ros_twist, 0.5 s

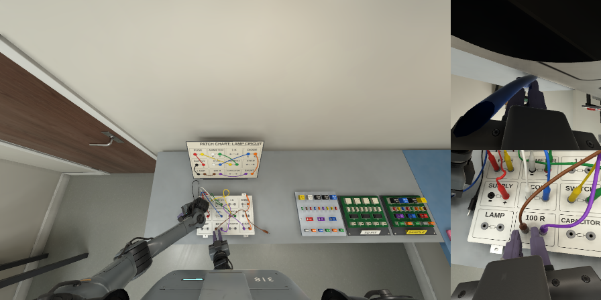R 86 46 75, 64 17 -75, 26 -96 1, 17. L 164 266 30, -32 66 -68, -90 -44 -1, 11. Base. Head 0 69. Camera 216 0 1015, 36 0 -93, 0 -100 0

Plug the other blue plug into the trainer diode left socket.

right_twist: {linear: {x: -0.043, y: -0.114, z: 0.161}, angular: {x: -0.09, y: 0.42, z: -0.10}}
right_gripper: {position: 0.017}
left_twist: {linear: {x: 0.008, y: -0.066, z: 0.169}, angular: {x: -0.51, y: -0.30, z: 0.25}}
left_gripper: {position: 0.000}
cmd_vel: {linear: {x: 0.000, y: 0.000}, angular: {z: 0.000}}
head: {pan: 0.00, tilt: 0.00}
